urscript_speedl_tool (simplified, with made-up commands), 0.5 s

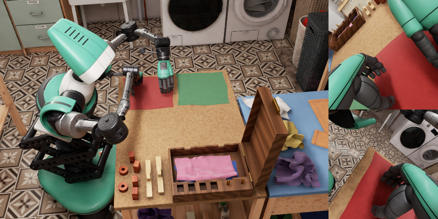R -203 1141 1328, 1 100 0, -4 0 100, 56, tips 15 11 124, 21 82 125, 4 82 125, -13 83 122, -28 85 110. L -51 1142 1338, 4 100 -1, -4 1 100, 56, tips 15 -11 124, 21 -82 126, 4 -82 125, -13 -82 122, -28 -85 109. Base. Camera 1171, -3 70 72, 100 4 0

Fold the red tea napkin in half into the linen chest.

right: speedl(in_tool([0.002, 0.001, 0.022, 0.00, 0.00, 0.00]), a=5)
right: rq_move(105)
right: set_thumb([0.000, 0.000, 0.000])
right: set_index([0.000, 0.000, 0.000])
right: set_middle([0.000, 0.000, 0.000])
right: set_ring([0.000, 0.000, 0.000])
right: set_little([0.000, 0.000, 0.000])
left: speedl(in_tool([0.002, 0.006, 0.022, 0.00, 0.00, 0.00]), a=5)
left: rq_move(106)
left: set_thumb([0.000, 0.000, 0.000])
left: set_index([0.000, 0.000, 0.000])
left: set_middle([0.000, 0.000, 0.000])
left: set_ring([0.000, 0.000, 0.000])
left: set_little([0.000, 0.000, 0.000])
set_base([0.000, 0.000, 0.000])
